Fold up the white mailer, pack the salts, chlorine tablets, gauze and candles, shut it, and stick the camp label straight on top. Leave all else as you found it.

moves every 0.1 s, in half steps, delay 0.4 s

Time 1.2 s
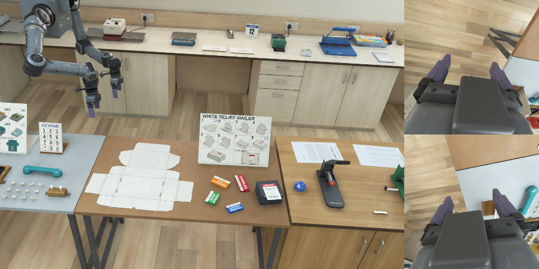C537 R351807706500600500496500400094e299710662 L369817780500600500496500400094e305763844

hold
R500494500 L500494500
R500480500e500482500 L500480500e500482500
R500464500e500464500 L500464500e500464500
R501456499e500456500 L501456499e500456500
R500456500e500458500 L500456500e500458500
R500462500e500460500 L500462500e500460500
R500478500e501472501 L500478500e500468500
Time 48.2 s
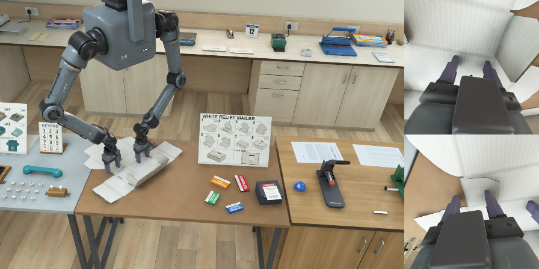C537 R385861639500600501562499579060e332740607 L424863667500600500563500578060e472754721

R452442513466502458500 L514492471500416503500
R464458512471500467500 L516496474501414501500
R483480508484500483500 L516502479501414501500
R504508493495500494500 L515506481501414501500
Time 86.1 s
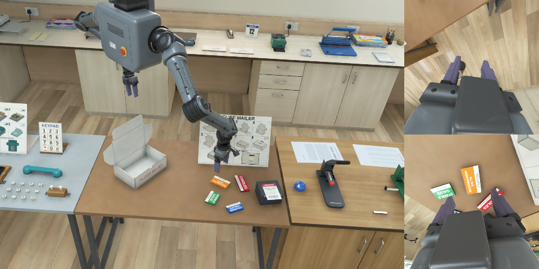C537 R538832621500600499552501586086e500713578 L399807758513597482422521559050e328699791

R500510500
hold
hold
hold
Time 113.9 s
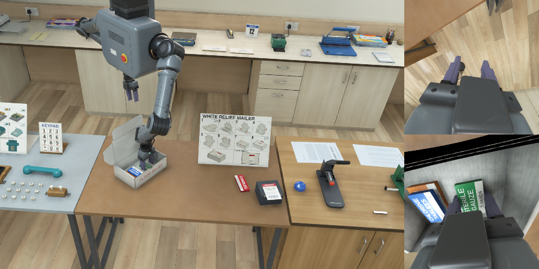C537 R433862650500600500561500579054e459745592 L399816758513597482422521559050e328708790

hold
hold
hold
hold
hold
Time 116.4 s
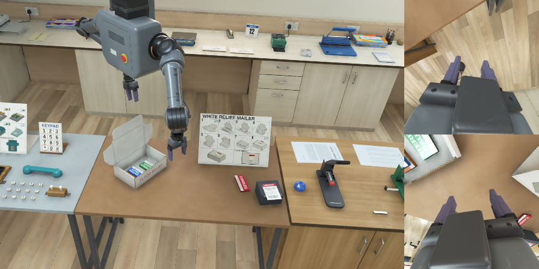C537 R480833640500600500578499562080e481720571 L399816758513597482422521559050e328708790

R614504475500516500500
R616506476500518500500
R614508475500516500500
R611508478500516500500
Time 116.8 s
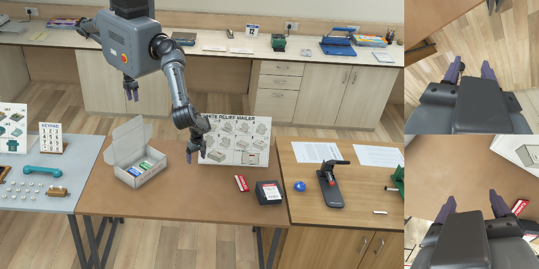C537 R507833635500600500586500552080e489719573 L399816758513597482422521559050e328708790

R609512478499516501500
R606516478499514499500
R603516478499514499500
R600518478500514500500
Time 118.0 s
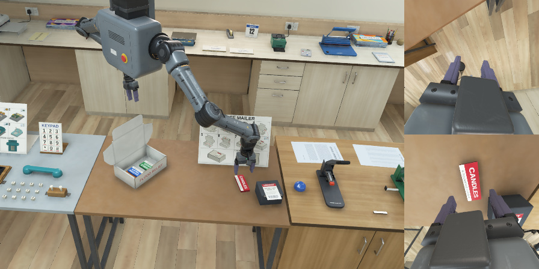C537 R569840621500600500597500523080e514730593 L399816758513597482422521559050e328708790

R500564500
R499572501
R501564501
R503552500
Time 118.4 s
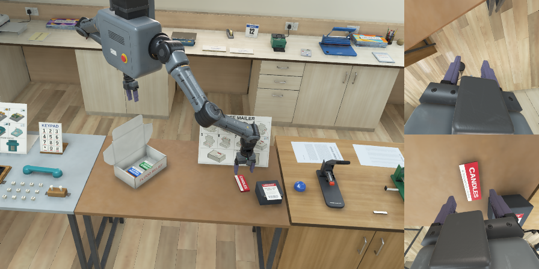C537 R569840621500600500597500523080e514730594 L399816758513597482422521559050e328708790

R500542500
R499532499
R500524500
hold
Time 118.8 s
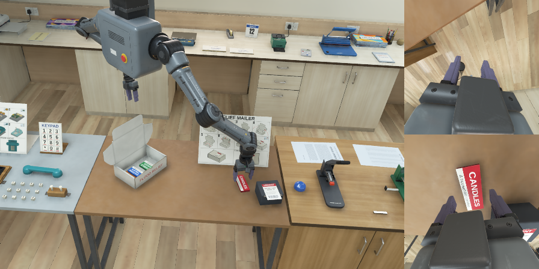C537 R570855621499600500597500523080e515737604 L399816758513597482422521559050e328708790

hold
R500500497
hold
R499500501500500500465
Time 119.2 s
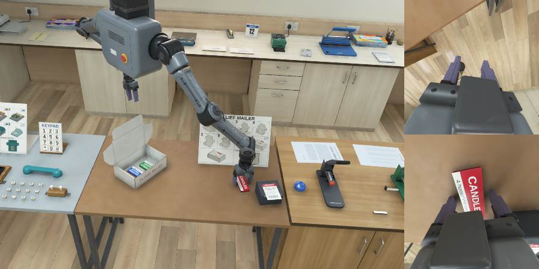C537 R569863621500600500597500523080e517741612 L399816758513597482422521559050e328708790

hold
hold
hold
hold
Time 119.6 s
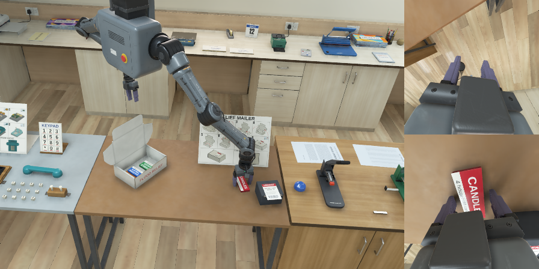C537 R570863621500600500597500523080e517741612 L399816758513597482422521559050e328708790

hold
hold
hold
hold
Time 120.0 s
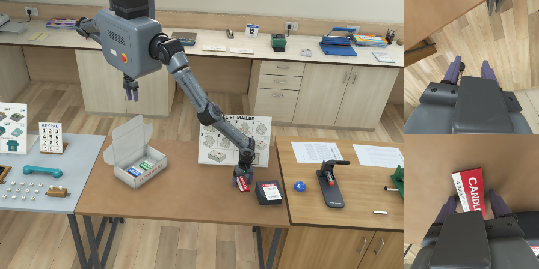C537 R569863621500600500597500523072e517741612 L399816758513597482422521559050e328708790

R500500500500500500493
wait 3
R500500500500500500504
hold
hold
R494464500
R487426502500498500500
R475412500500496500500e469458411
R442416513500492500500
R410428521500486500500
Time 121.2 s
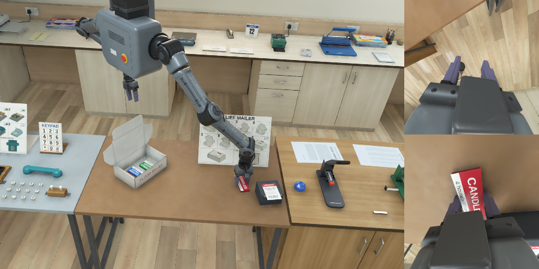C537 R569863621500600500597500523051e517741612 L399816758513597482422521559050e328708790

R390444521501484501500
R381458524501484501500
R377470528500482503500
R376478527500482503500e457478464
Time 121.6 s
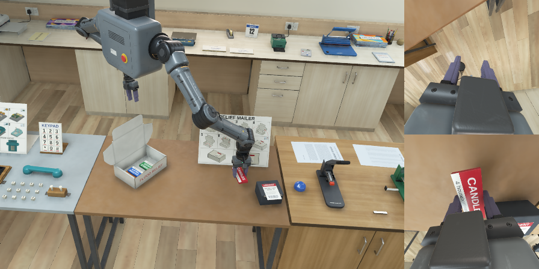C537 R565847622501600500597499525051e510732592 L400816758513597482422521559050e328708790

R377484525500484500500
R374492525500482500500
R376496527501482501500
R377498528501482501500
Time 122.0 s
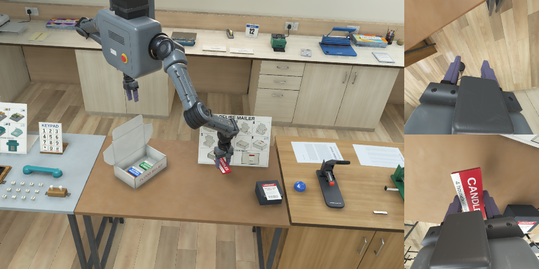C537 R537835628500600500592500538051e501722579 L399816758513597482422521559050e328708790

R376498527500482500500
R376498527500484500500
R376498527500484500500
R376498527501482499500
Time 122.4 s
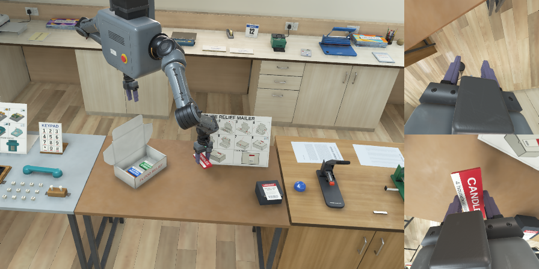C537 R509833634500600500586500551051e491719573 L399816758513597482422521559050e328708791

R376500530503482500500
R377502528500482500500
R377506525500482500500
R377508525500482500500e447556540
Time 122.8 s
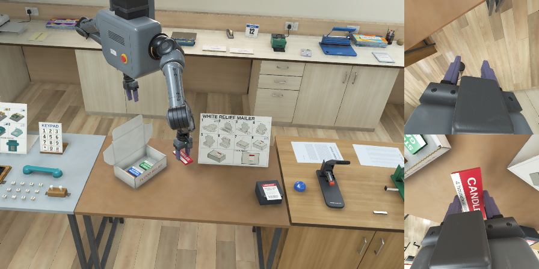C537 R481833640500600499579501562051e482720571 L399816758513597482422521559050e328708791

R377512525500484500500e430558546
R391512522500486500500
R444506512500490497500
R486500503
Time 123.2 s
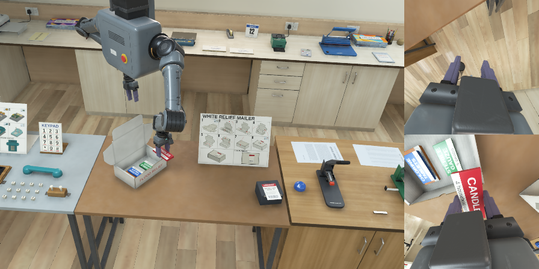C537 R457833646499600500571500571051e475728576 L399816758513597482422521559050e328708791

hold
hold
R501522499
R503546500
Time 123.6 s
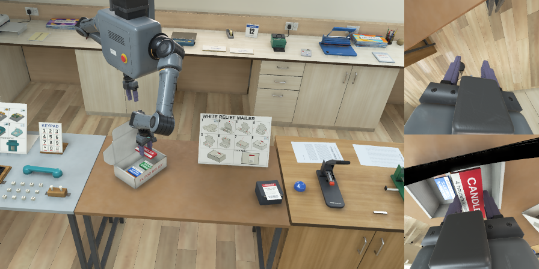C537 R432835651500600500561500579051e463738584 L399816758513598482422521559050e328708791

R503562500
R500570500
R500566500
R500558500
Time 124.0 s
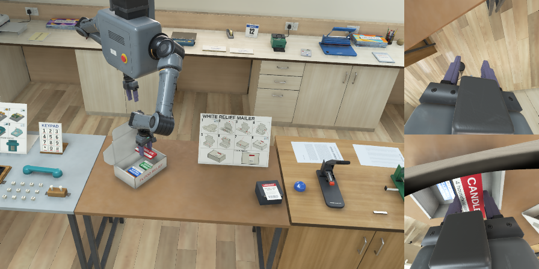C537 R432836651500600500561500579051e463739585 L399816758513597482422521559050e328708791

R500542500
R500526500
R500512500
hold
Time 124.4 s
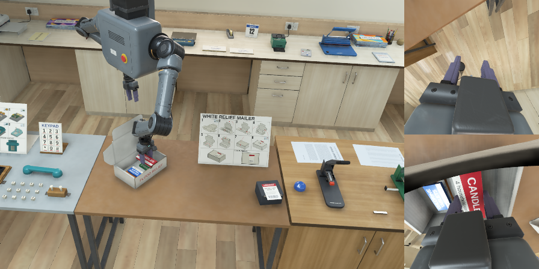C537 R432850651501600500561500579051e460742589 L399816758513597482422521559050e328708791

hold
hold
R500500500499500501519
hold
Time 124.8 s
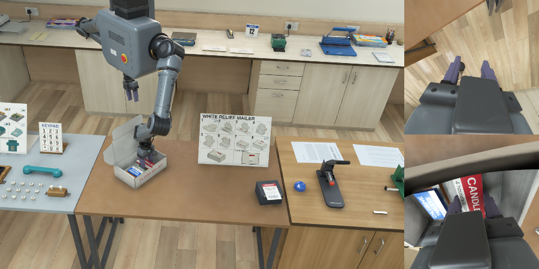C537 R432859651500600500561500579051e459744591 L399816758513597482422521559050e328708791

R500500500
hold
hold
hold
hold
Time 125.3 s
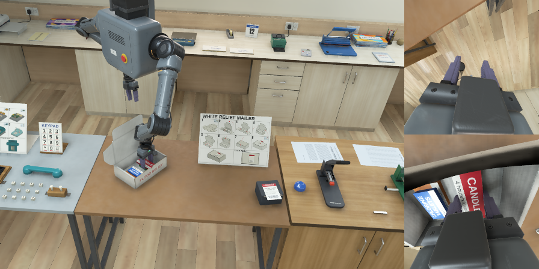C537 R432859651500600500561501579051e459744591 L399816758513597482422521559050e328708791

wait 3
R500484500
R500456500
R501436499
R500432500
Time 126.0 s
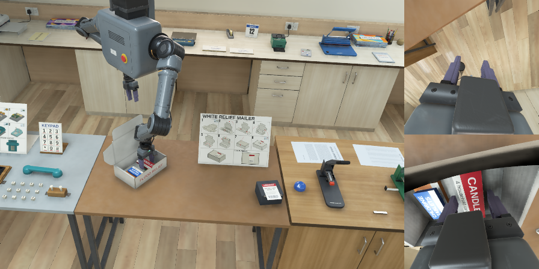C537 R432859651500600500561501579070e459744591 L399816758513597482422521559050e328708791

R500432500
R500432500
R515434481
R546436450
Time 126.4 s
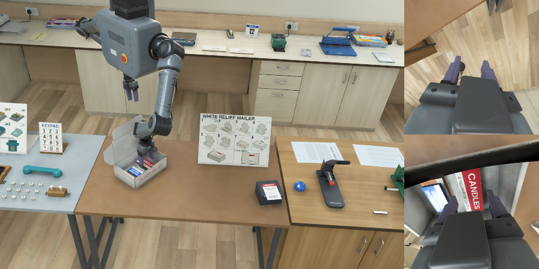C537 R432850651499600500561501579070e461741588 L399816758513597482422521559050e328708791

R570438426
R577438419
R574438419501500499500
R574438421
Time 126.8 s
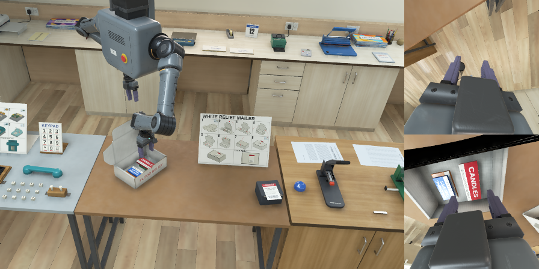C537 R434835649499600500561501579070e466737583 L399816758513597482422521559050e328708791

R573438423e644396507
R573438423e652396534
R576440420
R573440420
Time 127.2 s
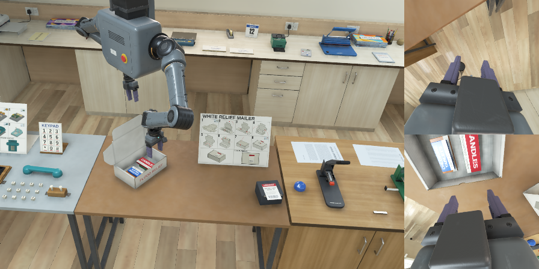C537 R449821632500600500561500579070e487718571 L399816758513597482422521559050e328708791

R554452439
R527478473
hold
hold
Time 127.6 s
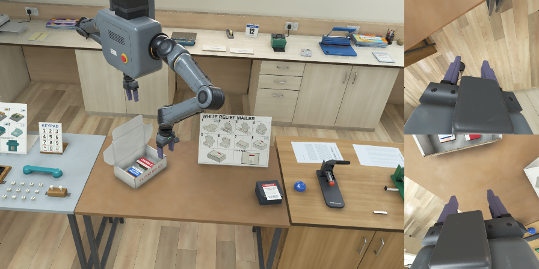C537 R464809617500600500561500579070e518694577 L399816758513597482422521559050e328708791

hold
R500496500 L500496500
R500484500e499482499 L500484500e500484500
R500468500e497466497 L500468500e500468500
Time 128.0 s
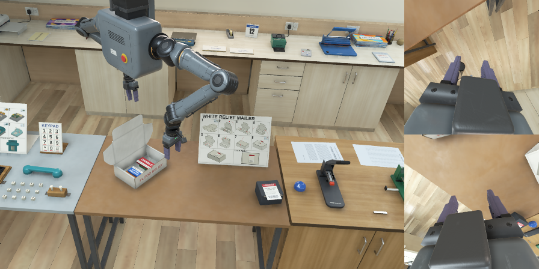C537 R473801607500600500561500579070e528682584 L399816758513597482422521559050e328708791

R501456501e500456500 L501456501e501456501
R500448500e504452504 L500448500e500452503
R499454499e501456501 L500454500e499456501
R500462500e500462500 L499464499e500462500
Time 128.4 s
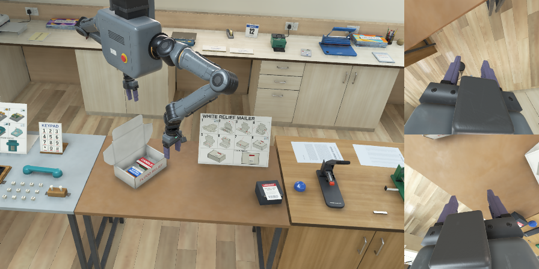C537 R473799607500600500561500579070e528681584 L399814758513597482422521559050e328707791

R500462500e500462500 L500464500e500462500
R500462500e500460500 L501460501e500460500
R499470501e496466496 L500468500e500466497
R500484500e494478494 L499484501e500480497
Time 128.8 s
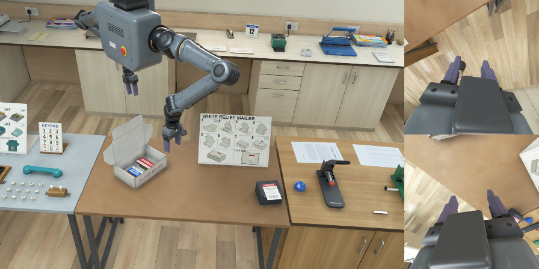C537 R473789607500600500561500579070e529671584 L400803758513597482422521559050e328696791

hold
hold
hold
hold
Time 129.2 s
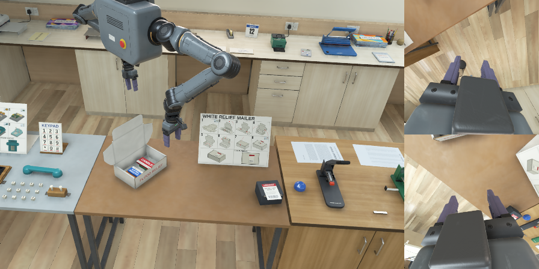C537 R473781607500600500561500579070e528663584 L400796758513597482422521559050e328688791

hold
B500500498
B499501493
B498502486
L499500499 B498504480
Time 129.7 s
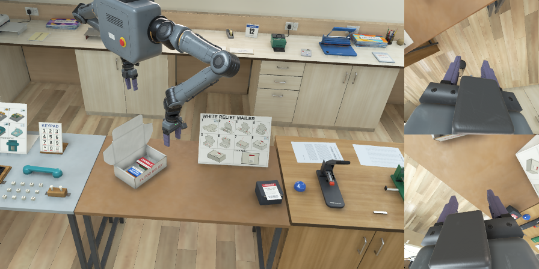C537 R473780607500600500561500579070e528662583 L399795758513597482422521559050e328687791

B498505474
R499500501 B497505468
B496506461
B495507456
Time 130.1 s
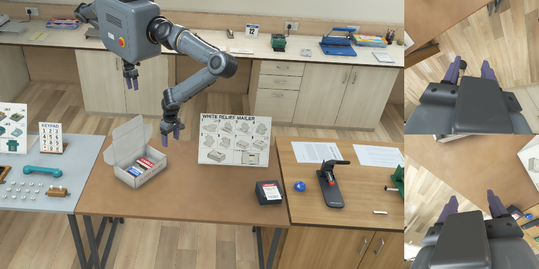C537 R470780605500600500564500577070e525662581 L401795759512597481424521561050e330687793

B495508451
B495509446
B494510441
B493510437
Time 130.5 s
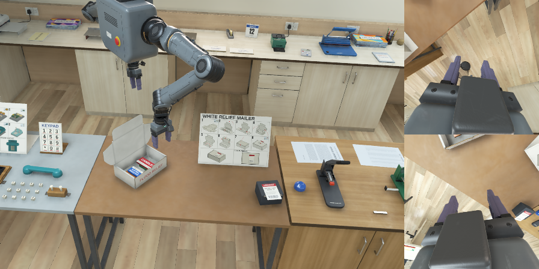C537 R459780601500600500572500570070e512662572 L407795761510597480431521569050e339687802

B493511433
B493512429
B493512426
B493512424
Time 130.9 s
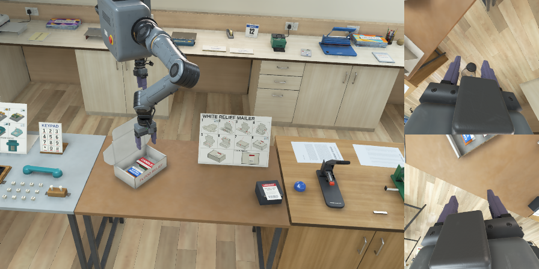C537 R439780597500600500583500556070e488662559 L416795764507597479444521580050e356688815

B493513421
B492514419
B492514419
B492514418
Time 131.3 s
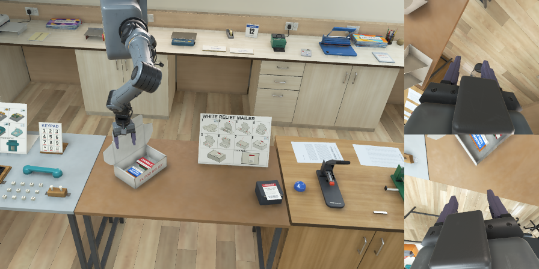C537 R417780596500600500592500539070e454662549 L427795764502597478460521589050e380688827

B492513417
B492513418
B492514419
B493514420
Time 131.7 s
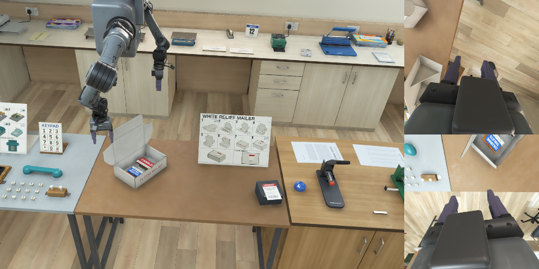C537 R389780601500600500599500515070e413662546 L440795762497597478484521596050e411688834

B493513422
B493512424
B493512427
B493512431
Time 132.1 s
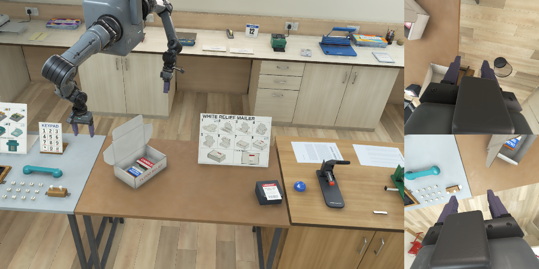C537 R360780616500600500599500486070e372662555 L455795755491597480512521597050e444688833

B493511434
B494510438
B494509442
B495508447
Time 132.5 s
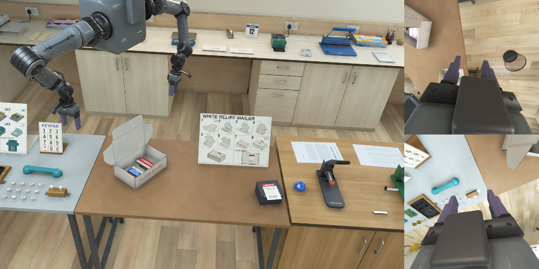C537 R341780633500600500593500464070e337662571 L465795747486597482534521592050e473688825

B495508452
B496507458
B496506463
B497505469
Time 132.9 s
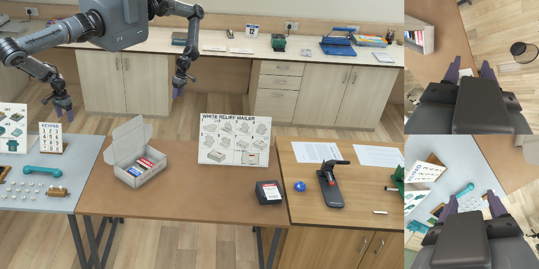C537 R328780650500600500585500447070e312662591 L471795738483597485551521584050e494688814

B497504475
B498503482
B499502488
hold
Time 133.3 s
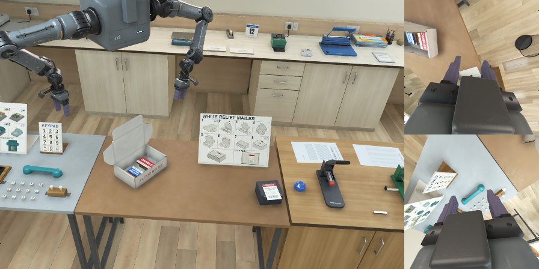C537 R322780662500600500578500437070e297662607 L474795733482597487560521577050e508688803

hold
R500500500500500500460 L486520452498498499520
R500500500500500500460 L474538403
R498498496500500500460 L467544381497498500500
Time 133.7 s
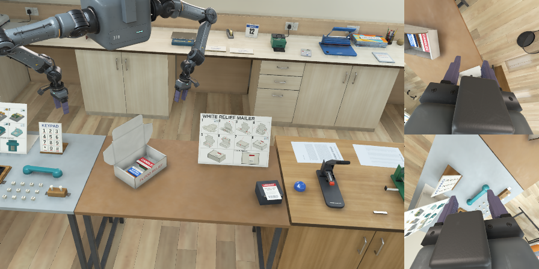C537 R319780668500600500574500433070e291662615 L476795730481597489564521573050e514687798

R500500500 L470544383498496499500
L470544386498496499500
R498500499500500500460 L470542386497498497500
R500500500500500500460 L470542389497498497500
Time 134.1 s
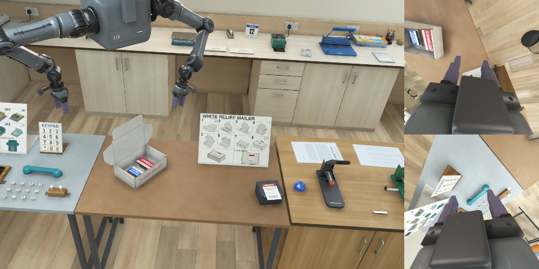C537 R319780668500600500574500433070e291662615 L473799719481597488564522574050e510700793

R500500500500500500470 L470544386
L469544388498496499500
L470542386497496497500
L470542389497498497500
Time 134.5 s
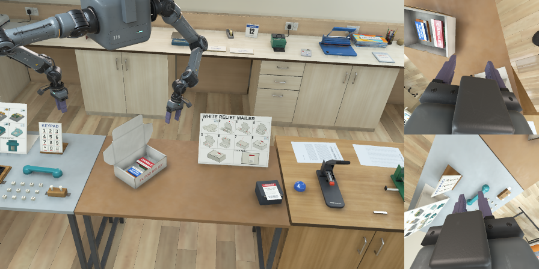C537 R319780668500600500574500433030e291662615 L465810690483597485562523575070e502722774

L472542388496496499500
L469542388496496499500
L472540396
L483522436498498499500
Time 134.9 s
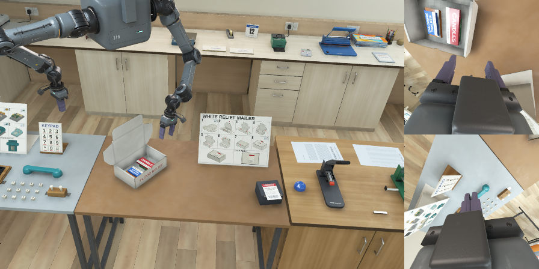C537 R319780668500600500574500433005e291662615 L459819668484597484561523576070e493733751

L497506482
R502500504
hold
hold
